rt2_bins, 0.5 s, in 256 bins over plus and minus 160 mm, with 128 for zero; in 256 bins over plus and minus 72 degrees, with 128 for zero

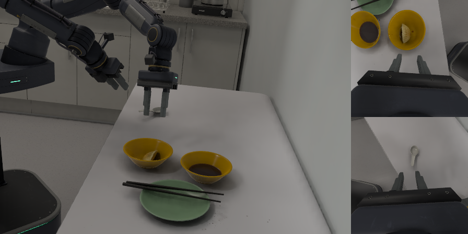R 486 294 883, -4 68 -74, 93 29 21, 32. L 697 277 868, 27 -25 -93, -88 -46 -13, 42. Camera 1522 -414 1308, -67 63 -38, 65 75 9

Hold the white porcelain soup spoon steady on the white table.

0 136 174 85 143 152 111 181 173 87 110 119 123 141 157
